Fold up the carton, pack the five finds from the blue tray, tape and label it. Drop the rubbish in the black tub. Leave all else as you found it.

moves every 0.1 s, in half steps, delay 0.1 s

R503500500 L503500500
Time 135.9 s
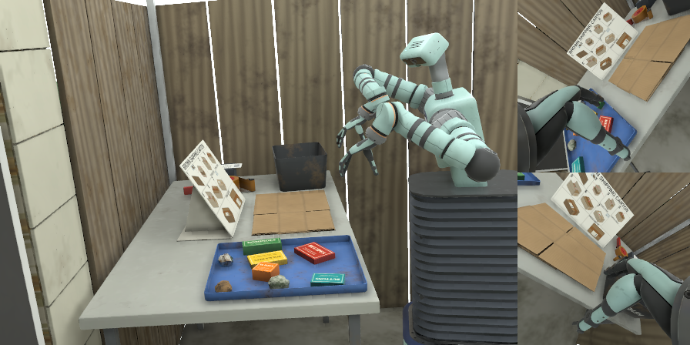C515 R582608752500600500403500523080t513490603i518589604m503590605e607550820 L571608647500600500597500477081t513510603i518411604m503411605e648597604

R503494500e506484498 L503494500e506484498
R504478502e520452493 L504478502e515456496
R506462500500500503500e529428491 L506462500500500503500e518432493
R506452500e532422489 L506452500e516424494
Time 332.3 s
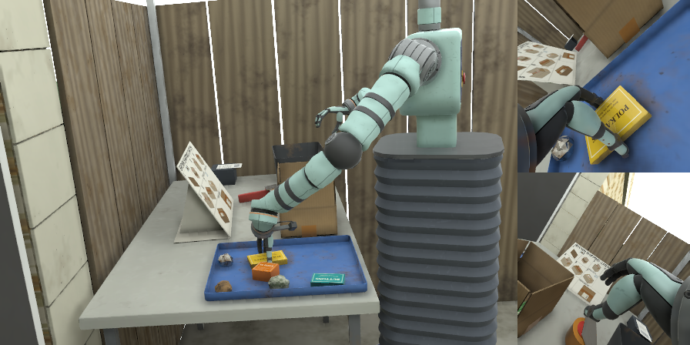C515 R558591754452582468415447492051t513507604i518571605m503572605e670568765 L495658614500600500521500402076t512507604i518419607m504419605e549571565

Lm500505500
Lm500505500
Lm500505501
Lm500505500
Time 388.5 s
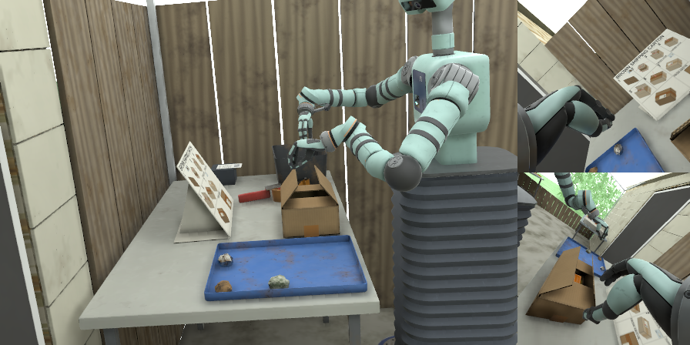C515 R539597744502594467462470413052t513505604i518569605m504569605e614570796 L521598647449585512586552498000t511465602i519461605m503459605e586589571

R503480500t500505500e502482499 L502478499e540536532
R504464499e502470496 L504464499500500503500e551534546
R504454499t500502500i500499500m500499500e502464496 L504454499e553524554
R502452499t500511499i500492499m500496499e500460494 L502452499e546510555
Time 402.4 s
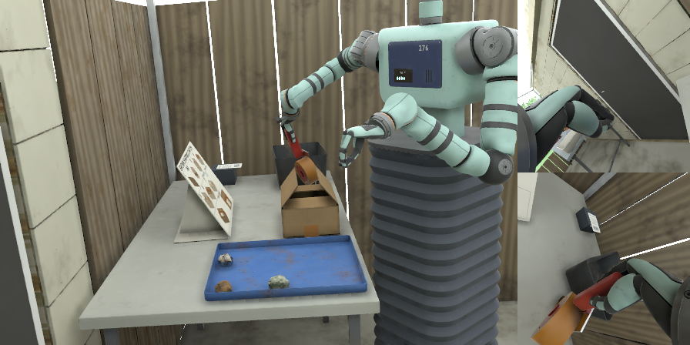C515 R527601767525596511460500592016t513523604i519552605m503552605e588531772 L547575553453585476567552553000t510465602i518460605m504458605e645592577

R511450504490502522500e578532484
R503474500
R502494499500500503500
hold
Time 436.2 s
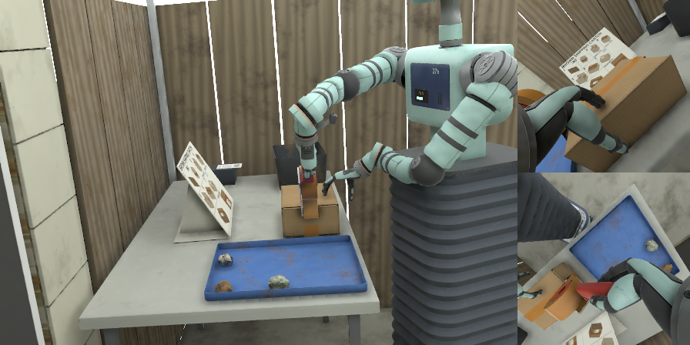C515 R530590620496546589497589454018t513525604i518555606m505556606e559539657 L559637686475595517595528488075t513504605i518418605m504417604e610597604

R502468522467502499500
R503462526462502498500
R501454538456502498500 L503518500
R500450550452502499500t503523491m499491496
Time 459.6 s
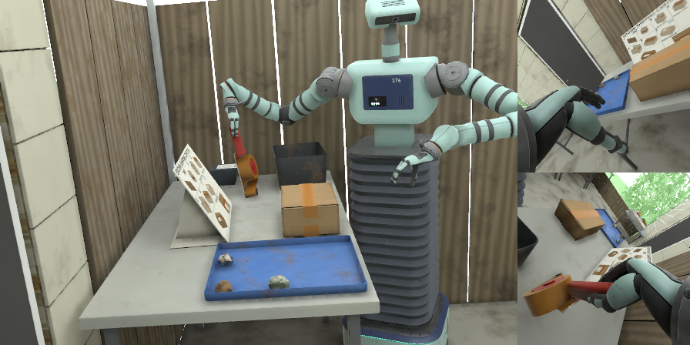C515 R466598800495600503507503400015t519523604i518553606m504550603e524589840 L608622664460592500579534551074t513504605i518418605m504418605e717581681

hold
R503500500503500503500
hold
R500500503
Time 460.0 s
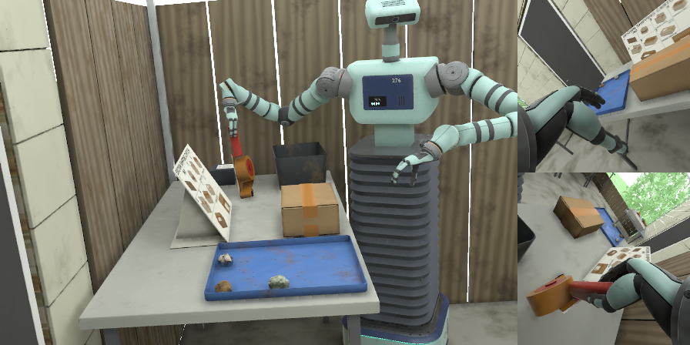C515 R465598800493600503507504400016t519523604i518553606m504550603e523590839 L609622664460592500579534551074t513504605i518418605m504418605e717581681

R487502513504492502500
R475506523507484505500
R469510526506482508500
R467512525505482509500e485482497
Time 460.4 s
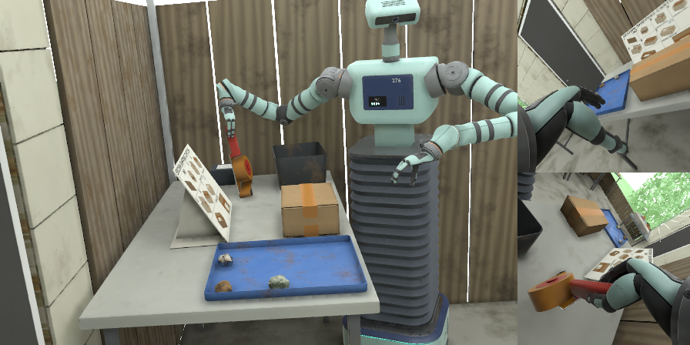C515 R462599803491599504515505401016t520523604i518554606m504550603e522588839 L609622664460592500579534551074t513504605i518418605m504418605e717581681

R453518529505476512500t498525490i499485495m500495498e476474494
R438526531506470516500e465474477
R428532526507470518500e454480458
R426536520508472519500t495524491i501482494e452480449
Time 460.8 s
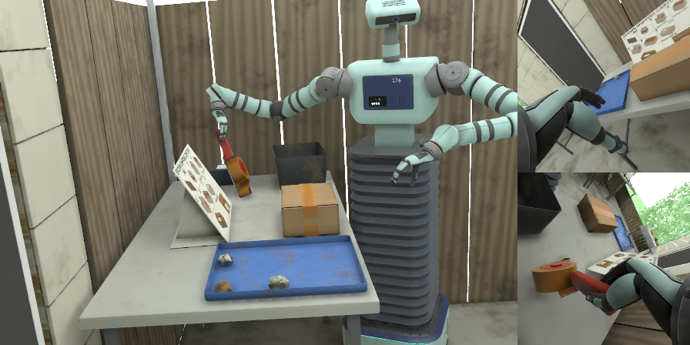C515 R449603810481598501533507406015t522524604i516555606m504549603e516583836 L609622664460592500579534551074t513504605i518418605m504418605e717581681

R426542515508476519500e453480440
R435542510507480518500
R463528505t491523492i500480494
R488512502508496506500
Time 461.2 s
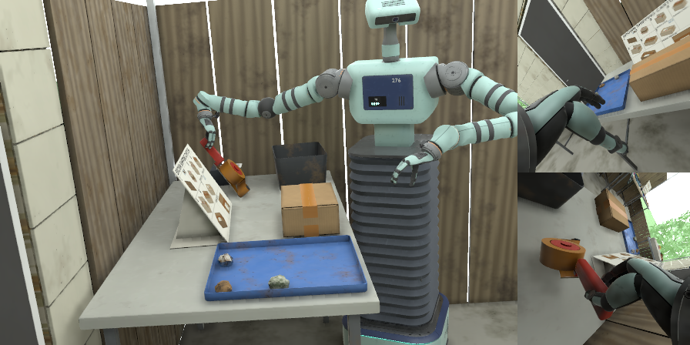C515 R434611812472596497547511412014t525525603i517557606m504547603e504576822 L608622664460592500579534551074t513504605i518418605m504418605e717581681

Rt488523491m500499499
hold
R503502503t487522492i502479493
R501504517505502506500
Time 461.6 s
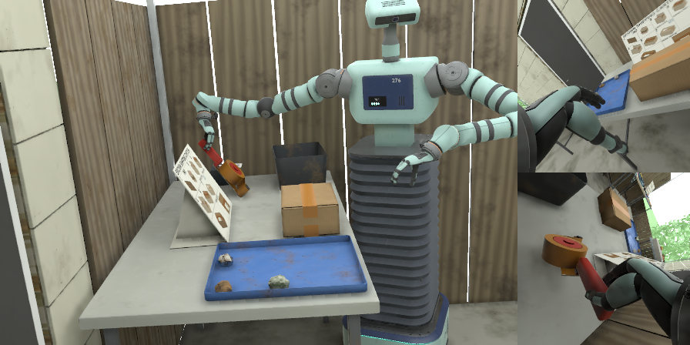C515 R434612812470595498548513413014t525526603i515557606m503548603e503576821 L608622664460592500579534551074t513504605i518418605m504418605e717581681

R501506533505502512500
R495512535504504515500t486522491
R486518527504506515500
R475526511502510514500t485523491
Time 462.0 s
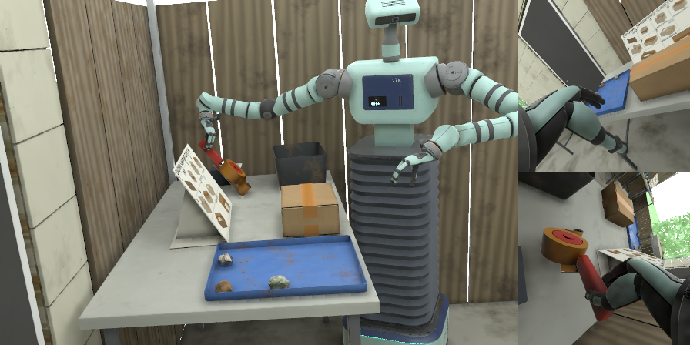C515 R433613818463593498543516411015t524525604i516557606m503547602e505578824 L609622664460592500579534551074t513504605i518418605m504418605e717581681

R466534497502512514500
R463538484499512514500
R467534476497510513500
R480520483499506508500
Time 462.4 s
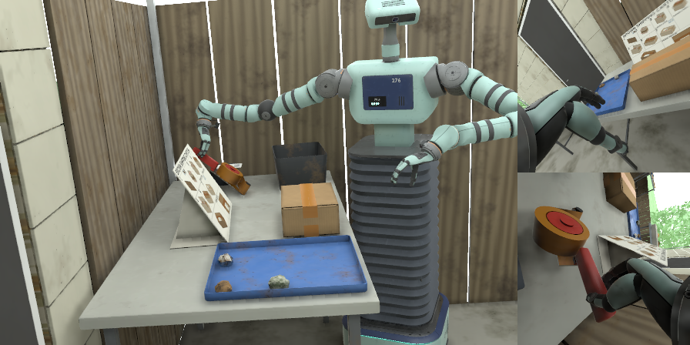C515 R425621817455589499534516407016t520523605i517557606m503548603e504579821 L608622664460592500579534551074t513504605i518418605m504418605e717581681

Rt489525490i500480494
hold
hold
R490522479498508504500
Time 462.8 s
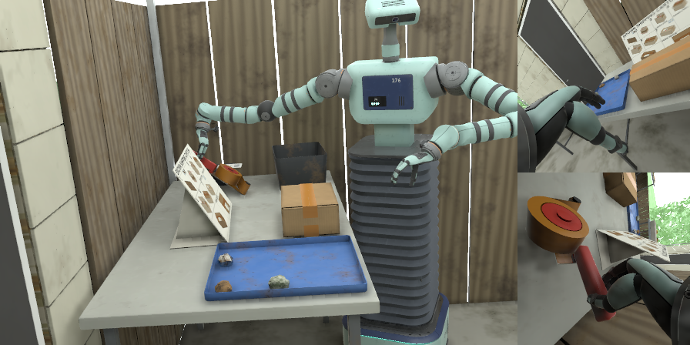C515 R424622815453588499531516406017t518523605i517557606m503549603e503579819 L608622664460592500579534551074t513504605i518418605m504418605e717581681

R482546460494518508500
R482558460492522509500
R485564466491524508500
R488568473491524508500t496524490i500482494m501493497
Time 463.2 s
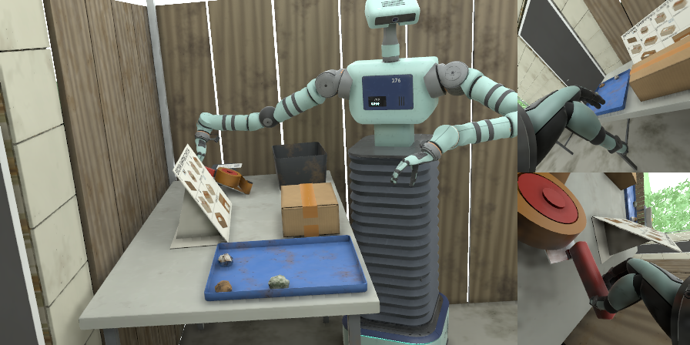C515 R420633808450587500518511402017t512523605i517555606m503551604e505585816 L608622664460592500579534551074t513504605i518418605m504418605e717581681

R492568481491524508500
R495564488492522506500t501524490i500485495
R498558494492518506500
R500548497494514505500t504525490i499488496m500491496
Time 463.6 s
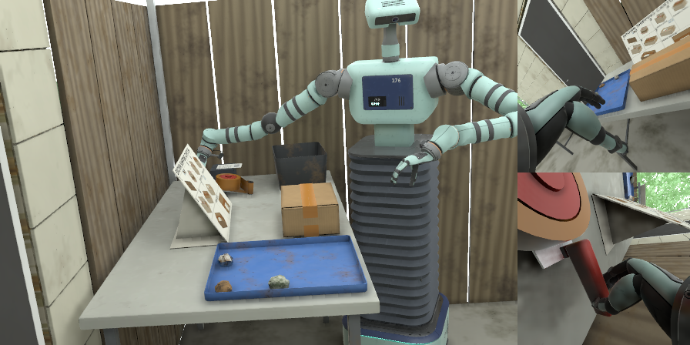C515 R418647804447585503500504400017t508523604i519553606m504552605e507591811 L608622664460592500579534551074t513504605i518418605m504418605e717581681

R502538499497510503500t505525490
R500520500t506525491
Rt507525490
Rt508525490
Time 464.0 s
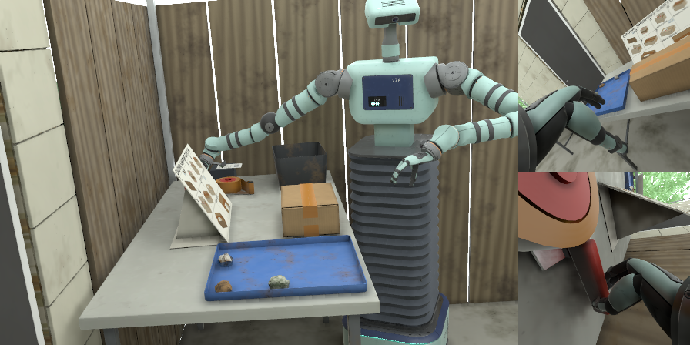C515 R418654804446584504495501400016t509523604i520553605m504552605e506591810 L608622664460592500579534551074t513504605i518418605m504418605e717581681

hold
Rt509526490
hold
R500500500498502501500t510526490m500490495
hold
Rt511526489i497488496
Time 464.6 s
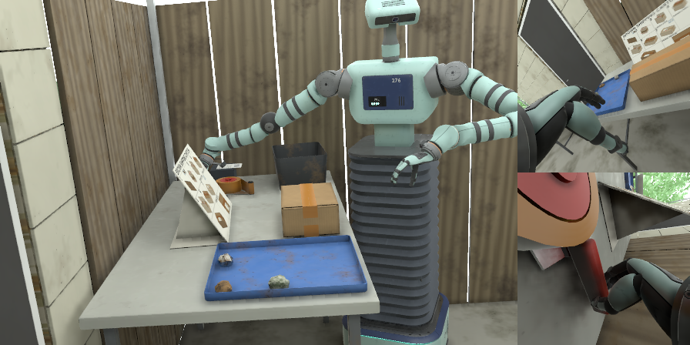C515 R418654804446584504494501400016t511523604i520552605m504552605e506591809 L608622664460592500579534551074t513504605i518418605m504418605e717581681

hold
hold
Rt506514496i500494498m500495498
Rt499500500i501500500m500499500
Rt499499500i501500500m500501500
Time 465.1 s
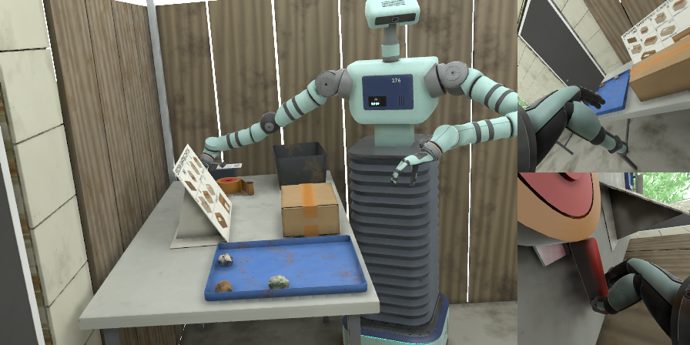C515 R418654804446584504495501400016t512524604i518553606m504552605e506591809 L608622664460592500579534551074t513504605i518418605m504418605e717581681

Rt499498500i501501500m500501500
Rt500498500i501502500m500502500
Rt500498500i500503500m500503500
R501500502t500493500i499509500m500509500
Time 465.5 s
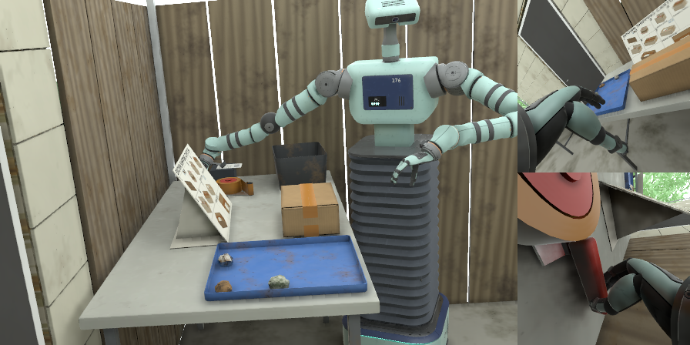C515 R418654804446584504494501400021t512520604i520555606m504554605e506591809 L608622664460592500579534551074t513504605i518418605m504418605e717581681

Rt501492500i499510500m500510500
Rt501494500i499508499
Rm500505500
Ri499501500
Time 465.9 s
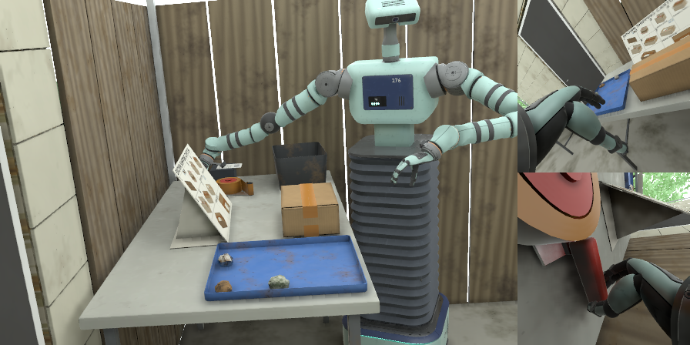C515 R418654804446584504494501400037t512514604i519564606m504563605e506591809 L608622664460592500579534551074t513504605i518418605m504418605e717581681

hold
hold
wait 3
R506488500
R516468500
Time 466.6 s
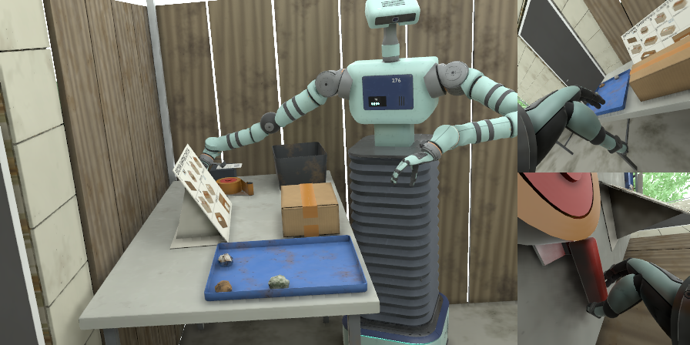C515 R418653804446584504494501400040t512513604i518565606m504566605e507593810 L608622664460592500579534551074t513504605i518418605m504418605e717581681

R526444499
R531418500
R528420500e533524524
R517458499
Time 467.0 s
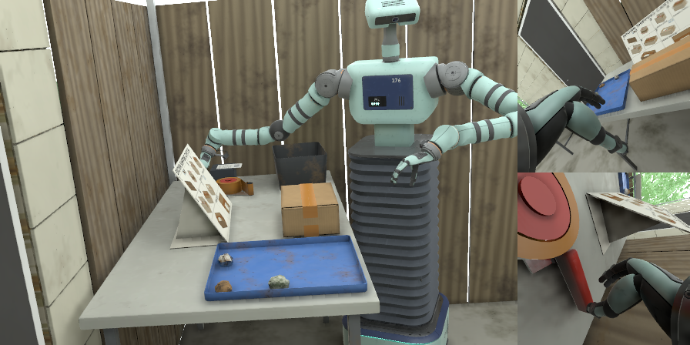C515 R422642804446584504494501400040t512513604i518565606m504566605e516601815 L608622664460592500579534551074t513504605i518418605m504418605e717581681

hold
hold
hold
R501496502 L503496500
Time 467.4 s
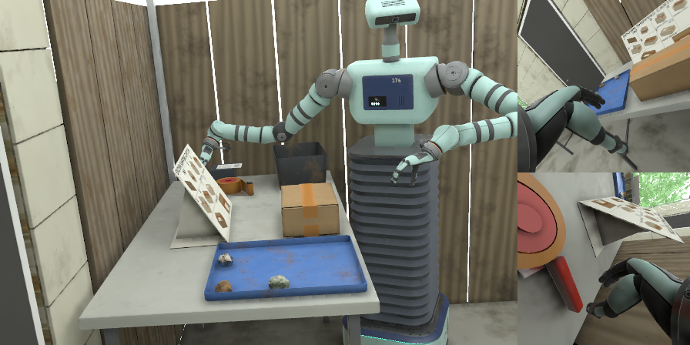C515 R424636804446584504494501400040t512513604i518565606m504566605e518603816 L608622664460592500579534551074t513504605i518418605m504418605e717581681

R500484500e501478517 L503484500e502496509
R500470500e503456529 L501470502e500486516
R501456502e503444529 L501456502498500501500e500472516
R504450502e502442527 L501450502e499466511
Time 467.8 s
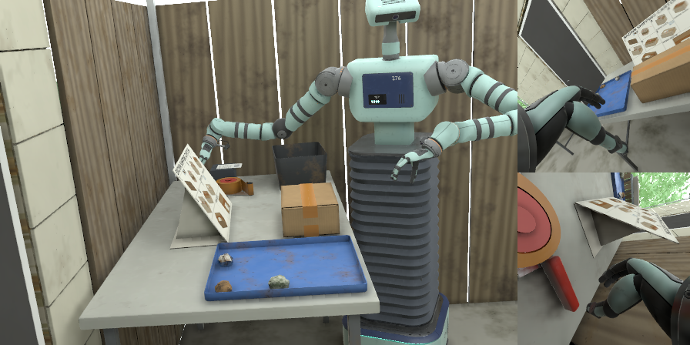C515 R424632804446584504494501400040t512513604i518565606m504566605e518598820 L608618664460592500579534551074t513504605i518418605m504418605e718579682

R503452500e502446522 L501454502e499464508
R500458500e500450516 L500460500e499466508
R500464500e501454510 L502464499e499468508
R503462500e501454510 L502464499e499468508
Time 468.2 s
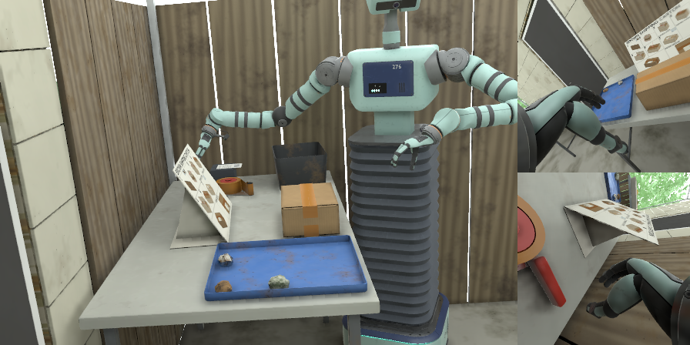C515 R424622804446584504494501400040t512513604i518565606m504566605e518586825 L609608664460592500579535551074t513504605i518418605m504418605e718571685

R501460502e499450511 L500464500e498468507
R501466502e498450510 L501466502e498470510
R503476500e500454506 L501478502e497476513
Re498474504 L502494499502500499500e498490510
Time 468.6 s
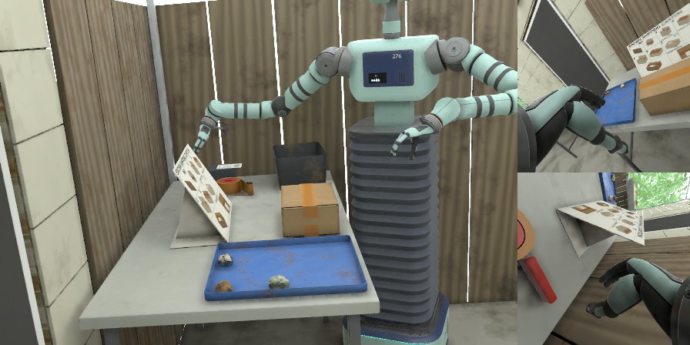C515 R424613804446584504494501400040t512513604i518565606m504566605e519575827 L609599664460592500579535551074t513504605i518418605m504418605e717564686

L502502499e500502503
Le500506500
hold
hold
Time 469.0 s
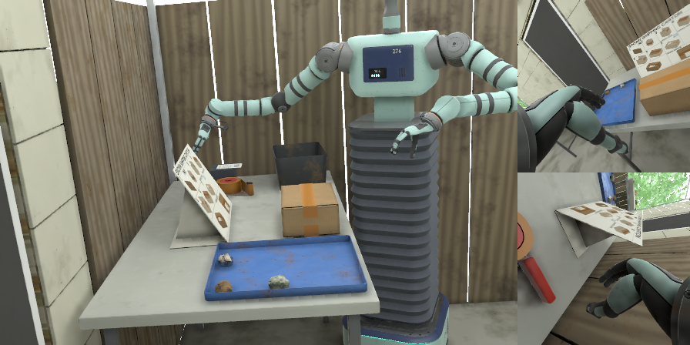C515 R424612804446584504494501400040t512513604i518565606m504566605e519572827 L609599664460592501579534551074t513504605i518418605m504418605e717563688

R520504515502486499500t500503500i500497500m500498500
R541510531502472499500t500506500i500494500m500495500
R556516545504462499500
R566520551507454502500t500505500i500495500m500495500
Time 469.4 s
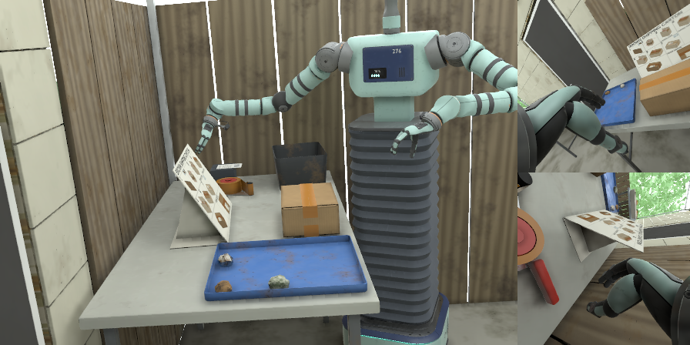C515 R428613807446584499504502400036t512515604i518563606m504564605e520572830 L608598664460592500579534551074t513504605i518418605m504418605e717563688

R572526555509450505500t500504500m500496500
R574530558513448510500t501509498i500493498m500497499
R574534558517448511500t500501500i500499500m500499500
R572536555522452513500t501508498i500494498m500497499
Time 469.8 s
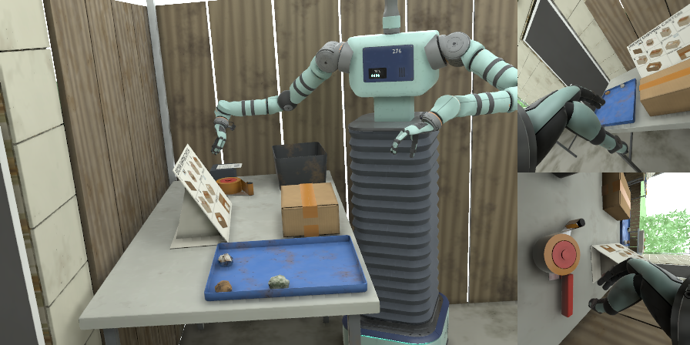C515 R444619818445582485540510409024t513521604i518557605m504559605e527572837 L609598664460592500579534551074t513504605i518418605m504418605e717563688

R569538552527456517500t501517495i499489497m500494499
R566538551531458518500t500498501i500502501m500500501
R561538548534462519500i500506502
R556538545538466520500
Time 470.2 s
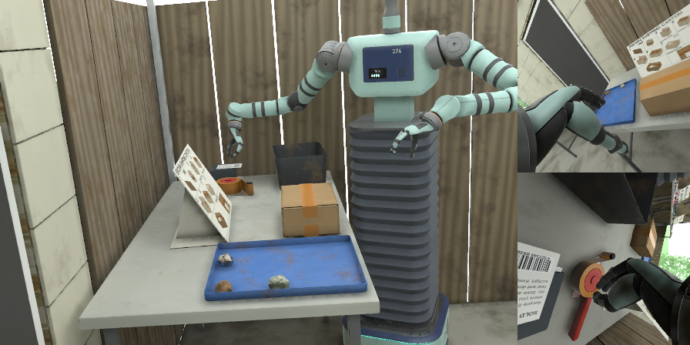C515 R459627830441578482565533432007t514532602i517549603m504555604e539575844 L609598664460592500579534551074t513504605i518418605m504418605e717563688

R552536543542470519500
R547536541544474518500i500501500
R543538539544476515500e561520501
R538536539544478515500e556520498
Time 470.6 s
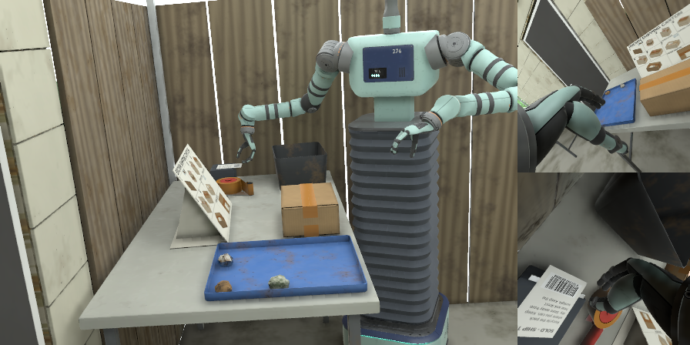C515 R470635840433573491571560463023t513521605i518557606m504558606e553578848 L609598664460592500579534551074t513504605i518418605m504418605e717563688

R531530534542482512500e547514497 L500500500
R525524526535486510500
R514514514521492506500
R505506503
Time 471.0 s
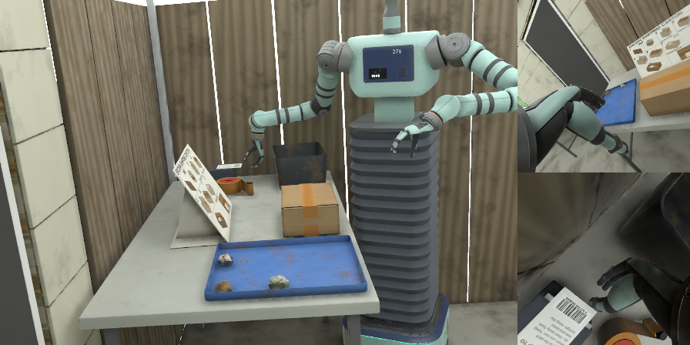C515 R477641848426568502567574494024t513521605i518557606m504558606e564582847 L609598664460592500579534551074t513504605i518418605m504418605e717563688

hold
hold
R500500500
hold
R486502502
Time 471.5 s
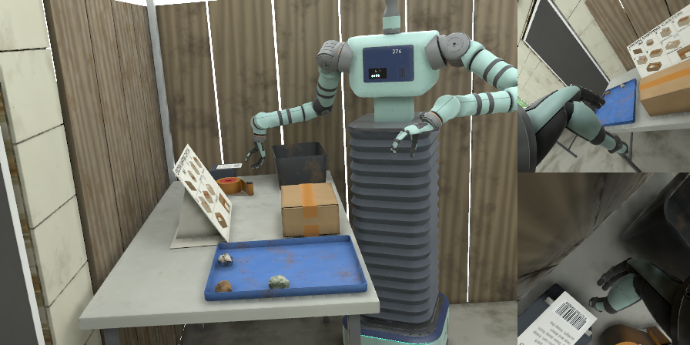C515 R478642849426567503567574497024t513521605i518557606m504558606e565582847 L609598664460592500579534551074t513504605i518418605m504418605e717563688

R459508503500498500500
R447508505500496500500
R454504502
R467500501
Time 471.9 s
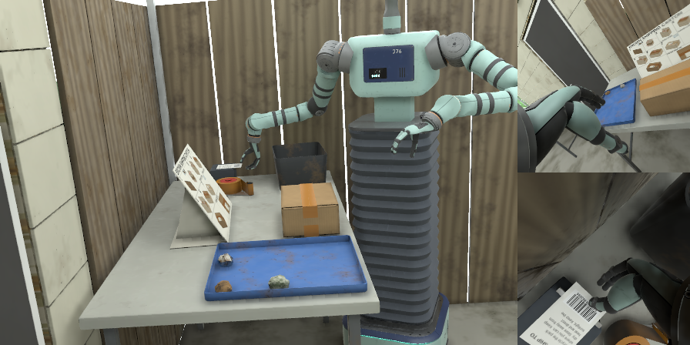C515 R470643849426567502567574498024t513521605i518557606m504558606e557581846 L609598664460592500579534551074t513504605i518418605m504418605e717563688

R477498501
R487498500
R494500500500500500500
hold
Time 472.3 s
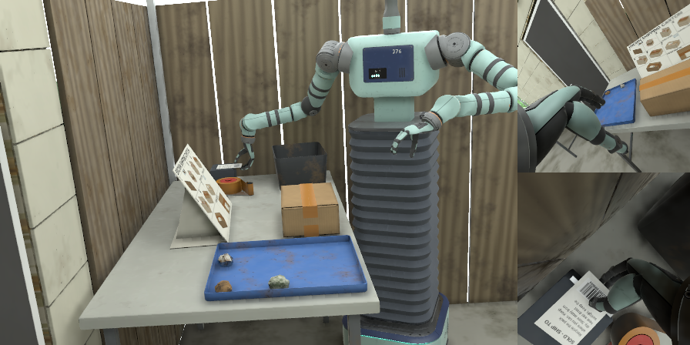C515 R465643850426567502567574498024t513521605i518557606m504558606e551581845 L609598664460592500579534551074t513504605i518418605m504418605e717563688

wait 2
R502500499
Rt500506500i500494500m500494500
hold
Rt500506500i500494500m500494500
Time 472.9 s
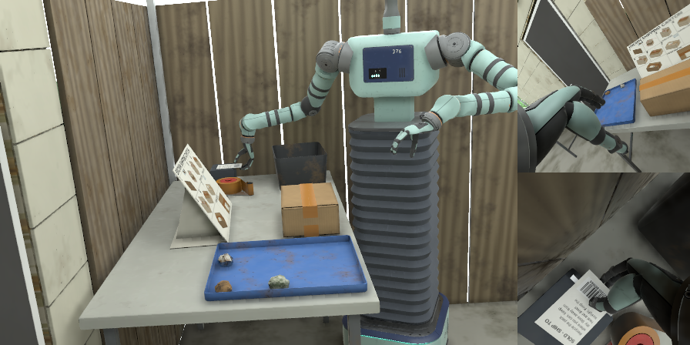C515 R465643849426567502567574498022t513522605i518557606m504557606e551581845 L609598664460592500579534551074t513504605i518418605m504418605e717563688

Rt500506500i500493500m500494500
Rt500505500i500494500m500494500
Rt500505500i500493500m500494500
Rt500506499i500493499m500494499
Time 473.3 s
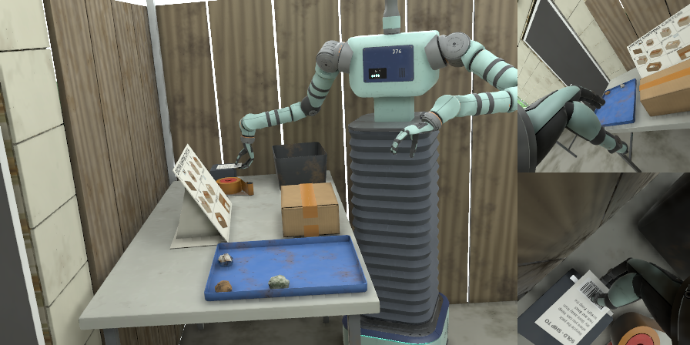C515 R465643849426567502567574498007t513529605i518548606m504549606e551581845 L609598664460592500579534551074t513504605i518418605m504418605e717563688

Rt500502499i500495499
Rt500507498i500496498m500499499
Rt501512495i499494497m500499498
Rt501516494i499493497m500498498
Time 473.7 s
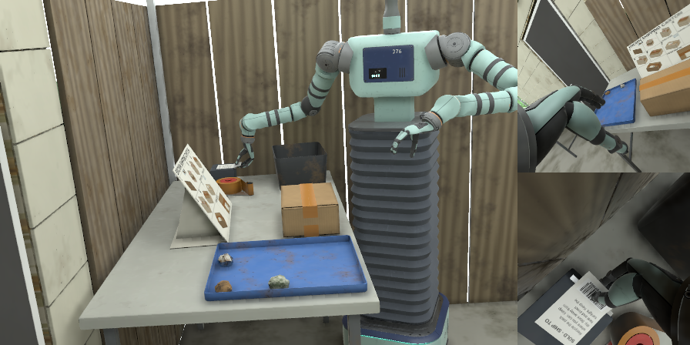C515 R465643849426567502567574498000t513531605i518543605m504544605e551581845 L609598664460592500579534551074t513504605i518418605m504418605e717563688

hold
hold
hold
hold
